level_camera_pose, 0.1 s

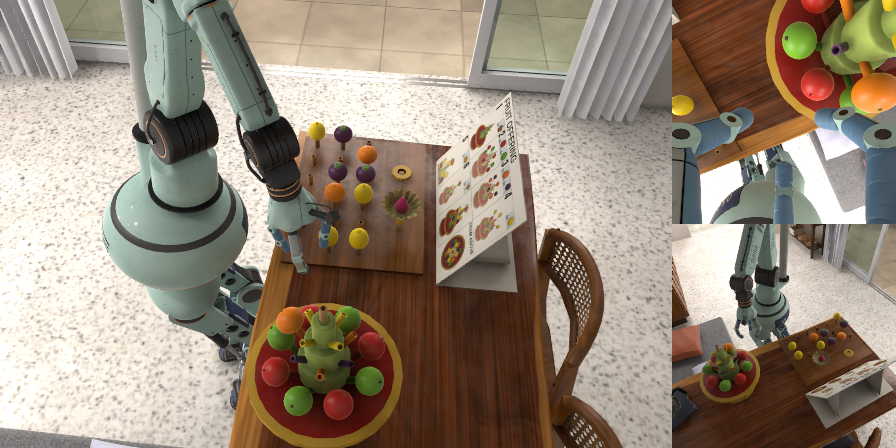R -55 935 707, 19 97 -14, -86 9 -51, 64, tips 0 -40 147, 34 20 146, -34 20 147. Base. Camera 1997, 0 77 64, 100 -1 0
R486734427519597486414509449064t500500500i500500500m500500500 B500500500

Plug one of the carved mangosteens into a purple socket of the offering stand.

R492737442510599488419502441064m500500499
